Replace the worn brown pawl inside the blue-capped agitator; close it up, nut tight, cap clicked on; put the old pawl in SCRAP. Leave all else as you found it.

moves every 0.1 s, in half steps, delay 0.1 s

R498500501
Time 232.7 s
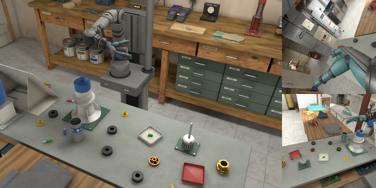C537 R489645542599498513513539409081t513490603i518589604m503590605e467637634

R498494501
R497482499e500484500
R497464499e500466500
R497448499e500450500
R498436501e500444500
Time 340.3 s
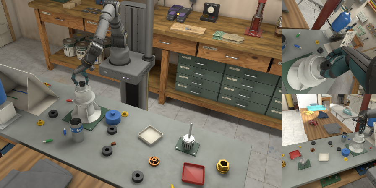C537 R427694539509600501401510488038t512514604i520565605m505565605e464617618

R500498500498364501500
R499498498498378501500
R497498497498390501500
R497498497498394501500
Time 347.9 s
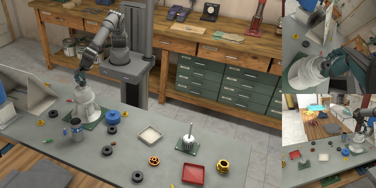C537 R426694540508600495416509553038t513515604i520565605m505565605e470623604

R499500498500350500500
R502500499500350500500i500499500
R502500499498352501500
R502498499498362501500
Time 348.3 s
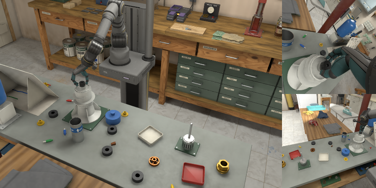C537 R427695540509600503405510471038t513514604i520565605m505565605e468616620

R499498498498372501500
R497498497499382503500e467494531
R495498498498386501500
R495498498498388501500
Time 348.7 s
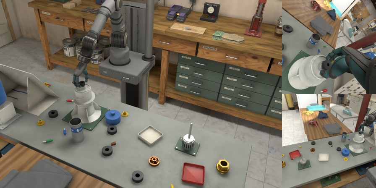C537 R427695540505600509449510415038t513514604i520564605m505565605e464614626

R498498496497378499500e443512493
R500498496497366499500
R501496497497356497500
R501496497498350496500
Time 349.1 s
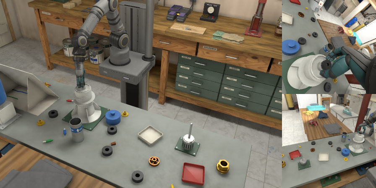C537 R427695540497599510516510402038t513514604i520564605m505565605e454617624

R500498500498350496500
R498500501499350498500
R499500503499350498500
R499500503499350498500
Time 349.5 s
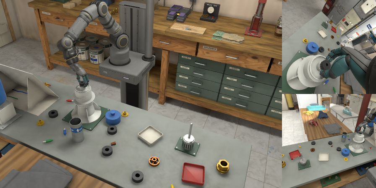C537 R427694540492600505585509448038t513514604i520564605m505565605e440626614

R499500503500350500500
R497500503500352500500
R499500503502386499500
R501500502502432499500
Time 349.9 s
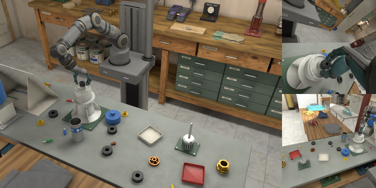C537 R427694540492600496595509530038t513514604i520564605m506565605e436639601

hold
hold
hold
hold
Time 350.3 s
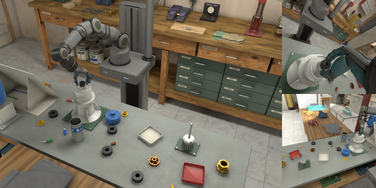C537 R427694540493600496587509548038t513514604i520564605m505565605e436641599

Rt500504500i500497500m500496500
Rt500505500i500496500m500495500
Ri500496500m500495500
Rt500504500i500496500m500494500
Rt500503500i500496500m500494500
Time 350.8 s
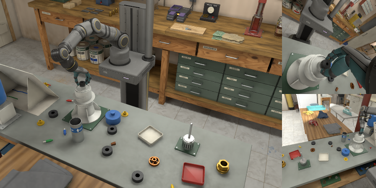C537 R427694540493600496587509548028t513519604i520560605m505559606e436641599

Rt500503500i500496500m500494500
Rt500499500i500501500m500499499
Rt500506499i499498499m500497498
Rt501512497i499495499m500494497
Rt501516496i499492498m499492497
R498498501500514500500m499492497
R497500499500558500500i499492498m499491497
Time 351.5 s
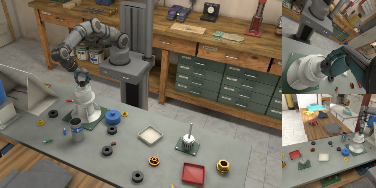C537 R427695540493600496588509547023t513522604i520558605m505557605e436641599

R499500498500602500500m500491497
R499500498500634500500
R499500498500648500500
R499500498500652500500
